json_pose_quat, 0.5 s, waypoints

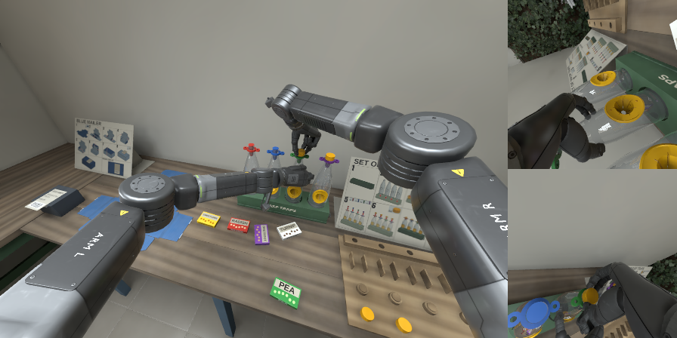R 654 -170 308, 0 0 -100, 56 -83 0, 22, tips 14 29 124, 24 65 125, 5 67 125, -10 41 57, -22 41 52. L 647 -172 205, 89 -26 -37, 28 96 0, 53, tips 13 -12 124, 23 -80 125, 6 -79 125, -10 -43 56, -22 -42 51. Base. Head 0 36. Camera 85 0 646, 80 0 -59, 0 -100 0
{"right": {"position": [0.654, -0.170, 0.308], "rotation": [0.000, 0.957, 0.291, 0.002], "gripper": 0.022, "thumb": [0.014, 0.029, 0.124], "index": [0.024, 0.065, 0.125], "middle": [0.005, 0.067, 0.125], "ring": [-0.010, 0.041, 0.057], "little": [-0.022, 0.041, 0.052]}, "left": {"position": [0.647, -0.172, 0.205], "rotation": [0.555, 0.116, 0.820, -0.079], "gripper": 0.053, "thumb": [0.013, -0.012, 0.124], "index": [0.023, -0.080, 0.125], "middle": [0.006, -0.079, 0.125], "ring": [-0.010, -0.043, 0.056], "little": [-0.022, -0.042, 0.051]}, "base": [0.000, 0.000, 0.000], "head": [0.002, 0.627]}

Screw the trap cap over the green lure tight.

{"right": {"position": [0.652, -0.171, 0.308], "rotation": [-0.002, 0.961, 0.276, 0.000], "gripper": 0.007, "thumb": [0.018, 0.052, 0.116], "index": [0.022, 0.054, 0.121], "middle": [0.005, 0.054, 0.120], "ring": [-0.010, 0.043, 0.056], "little": [-0.022, 0.042, 0.051]}, "left": {"position": [0.646, -0.174, 0.205], "rotation": [0.556, 0.116, 0.819, -0.079], "gripper": 0.038, "thumb": [0.017, -0.044, 0.117], "index": [0.023, -0.063, 0.123], "middle": [0.006, -0.065, 0.121], "ring": [-0.011, -0.043, 0.056]}, "head": [0.004, 0.629]}
